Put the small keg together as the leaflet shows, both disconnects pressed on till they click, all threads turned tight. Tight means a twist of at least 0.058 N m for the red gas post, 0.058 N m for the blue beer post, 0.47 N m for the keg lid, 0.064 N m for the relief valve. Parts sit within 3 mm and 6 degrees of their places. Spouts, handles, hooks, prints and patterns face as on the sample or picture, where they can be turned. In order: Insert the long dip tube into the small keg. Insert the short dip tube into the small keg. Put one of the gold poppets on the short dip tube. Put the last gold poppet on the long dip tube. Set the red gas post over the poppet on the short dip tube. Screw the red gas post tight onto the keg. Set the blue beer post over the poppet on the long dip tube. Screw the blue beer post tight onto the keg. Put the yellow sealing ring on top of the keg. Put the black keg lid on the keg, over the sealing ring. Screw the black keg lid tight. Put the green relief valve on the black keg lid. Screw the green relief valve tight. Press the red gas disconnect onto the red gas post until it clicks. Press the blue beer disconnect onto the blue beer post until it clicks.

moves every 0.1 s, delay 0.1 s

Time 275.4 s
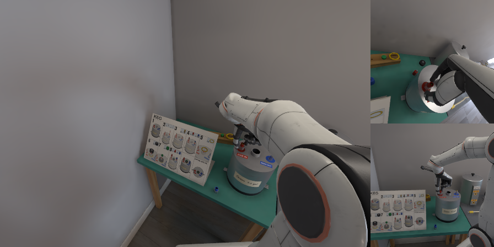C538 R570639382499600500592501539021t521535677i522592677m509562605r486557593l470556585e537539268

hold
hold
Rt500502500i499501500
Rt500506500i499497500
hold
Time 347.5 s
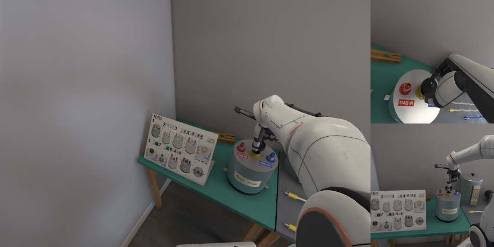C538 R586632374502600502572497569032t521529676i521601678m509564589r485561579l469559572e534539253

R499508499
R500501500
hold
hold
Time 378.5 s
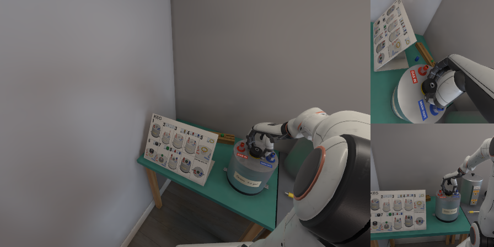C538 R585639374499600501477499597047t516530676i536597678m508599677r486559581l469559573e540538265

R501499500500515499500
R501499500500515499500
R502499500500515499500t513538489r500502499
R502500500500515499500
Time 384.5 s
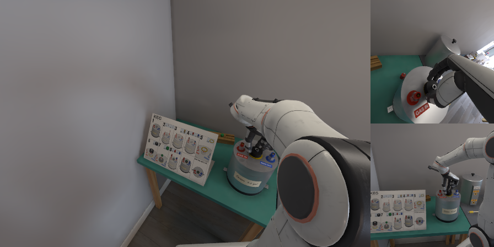C538 R585639377501600501597498522043t514531676i535589676m509601678r486561579l469559572e538539269

Rt510537490m499481493
hold
hold
R500499499500500500500
hold
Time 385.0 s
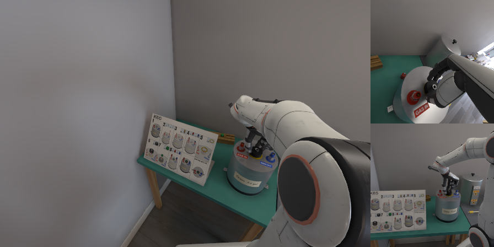C538 R584639377501600501597498524043t513531676i534589676m509601678r486561579l469559572e538539268

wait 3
Rt505521496i498494499m500489497l499500500
Rt500502500i500499500m500499500r501500500
Rt500499500i500501500m500501500
Rt500499500i500501500m500501500
Rt501499500i500502500m500502500
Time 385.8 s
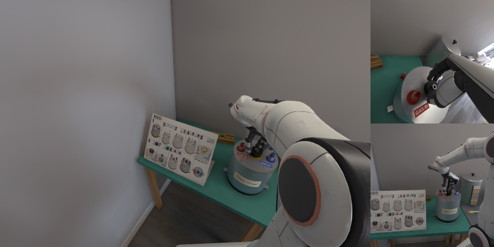C538 R584639377501600501597498524047t513529676i534591677m509603679r487561579l468559572e538539268

Rt501498500i500503500m500502500r499500500l501500500
Rt504494500i500513500m500507499r499497503l502498503
Rt506495500i500517500r500495505l501499504
Rt506498501i499512501m500503500r500497509l501498508
R500500500t504501500i499504501m500498500r500499506l501499505
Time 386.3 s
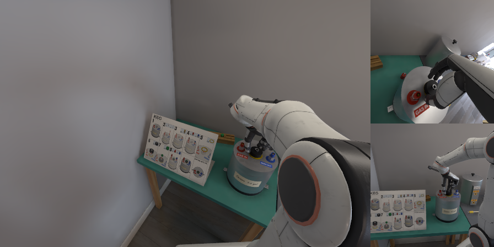C538 R584639377501600501597498524063t518524676i535606677m509610678r486557583l469558575e538539268

Rr500500504l500499503
Rt501501500r500500503l500500502
Rl500500502
Rt501500500r500500503l501500502
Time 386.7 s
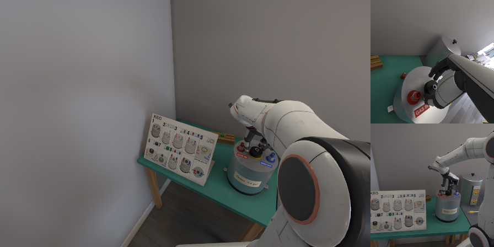C538 R584639377501600501597498524061t520525677i534607678m509607678r486557590l469557581e538539268

Rr500500503l501500502
R502500497500496500500l501500502
R505502492500489500500r499500502
R506502490500484500500l500499501
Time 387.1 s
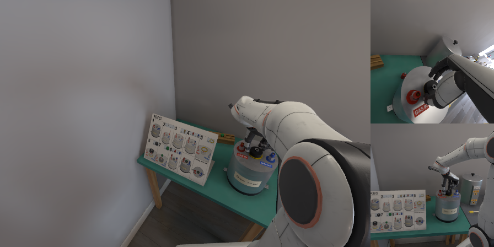C538 R585639376501600501596498528061t521525676i534607678m509607678r486557593l470556583e538539268

R504500493500482500500l500499501
R502499497500481500500t500501500
R501499498500481500500
R501499498500482501500t499502500
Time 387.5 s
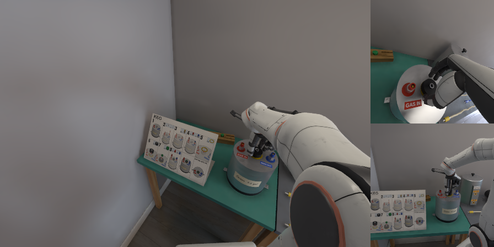C538 R586640374501600501582499557062t522524677i534607678m509607678r486557594l470556584e536538258

R501499497501482501500
R501500497501482500500
R500499497500482500500
R500499498500482501500
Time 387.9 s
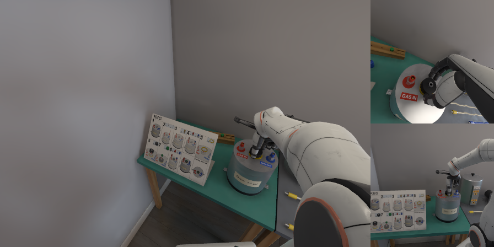C538 R586640373501600501564499577060t521526677i534607678m509607678r486557594l470556584e534538255

R501499499500482501500
R501500498500482500500
R501500498501483500500
R500499498501482501500
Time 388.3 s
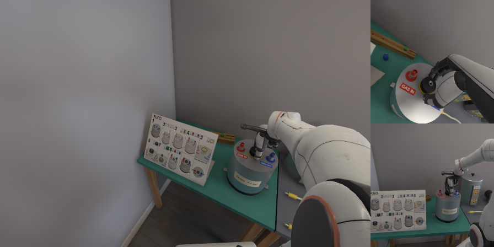C538 R587640373501600501540499591060t521526677i534607678m509607678r486557594l470556584e533538255

R500499498500482501500
R500499499500482501500
R500500498500482501500
R500500498500481501500
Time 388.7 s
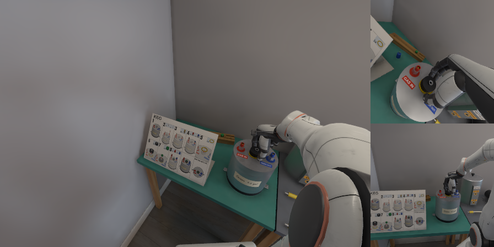C538 R587639372501600501514499599061t521526677i534609678m509607678r486557594l470556584e535538258

R500500498500481501500
R500501498500481501500i500497500
R500501498500482500500
R500502498499482500500i500496500
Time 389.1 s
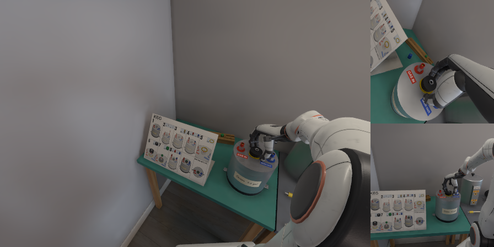C538 R587640372501600501486499599062t521526677i534610678m509607678r486557594l470556584e538538263

R499502498499481501500i500495499
R499502498499483501500i500494499
R500502497499491501500
R500501497i500494499m501499500
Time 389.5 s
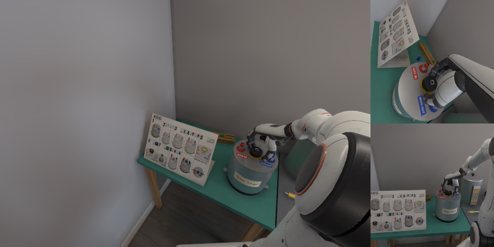C538 R587640372500600501465499593062t521526677i534609678m509608678r486557594l470556584e543539268

hold
Ri499493499
Rt500503500i499498500m500499500
Rt500505500i499500500
hold
Rt500504500m500499500
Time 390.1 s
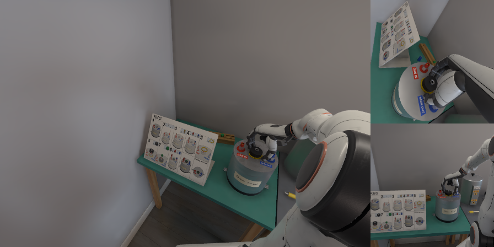C538 R587640372499600501465499594060t521529677i534610678m509608678r486557594l470556584e543539268

Rt500503500i500499500
Rt500503500i500499500
Rt500503500i500499500
Rt500503500i500499500
Rt500503500
Rt500503500
Rt500503500
Rt500503500
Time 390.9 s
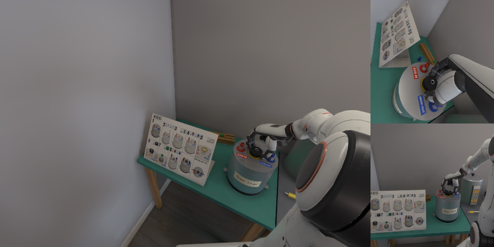C538 R587640372499600501465499593052t522537677i534611678m509609678r486557594l470556584e543539268

hold
Rt500506498i500495499m500495498r500500499
Rt501520494i499488498m500487496r500501496l501501497
Rt503533489i498481497m499481495r500500496l501501496
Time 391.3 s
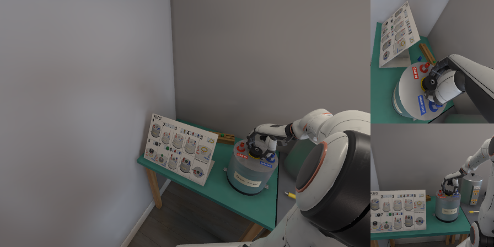C538 R587640372499600501465499593049t522539676i534610678m509608678r486557593l470556584e543539268

Rt503534488i498481497m499480495r500500496
Ri498481497m500481495r500500496l501501497
Rt503534488r500501496l501501497
Rr500501496l501501497
